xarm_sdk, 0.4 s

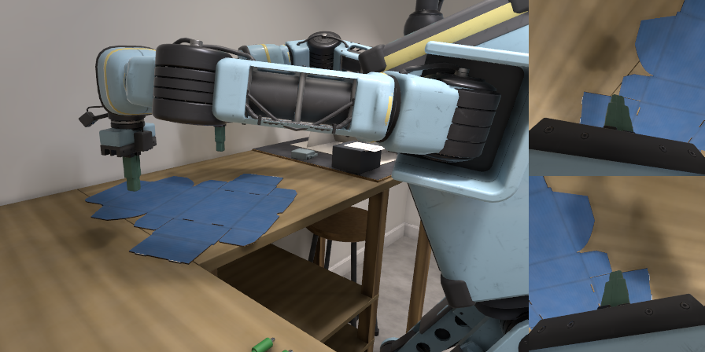R 630 -180 101, 1 0 -100, 1 -100 0, 0. L 625 208 105, 1 0 -100, 1 -100 0, 0. Base. Camera 92 812 359, 35 -89 -30, -93 -37 0
right.set_servo_cartesian([629.7, -180.3, 101.4, -180.0, -0.7, 0.9])
right.set_gripper_position(0)
left.set_servo_cartesian([624.6, 208.0, 105.3, -179.9, -0.7, 0.8])
left.set_gripper_position(0)
base.move(0.0, 0.0, 0.0)

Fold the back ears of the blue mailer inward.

right.set_servo_cartesian([629.7, -178.1, 44.7, -180.0, -0.5, 0.9])
left.set_servo_cartesian([623.0, 210.8, 48.1, -179.8, -0.6, 0.8])
left.set_gripper_position(3)
base.move(-0.2, -0.2, 0.0)
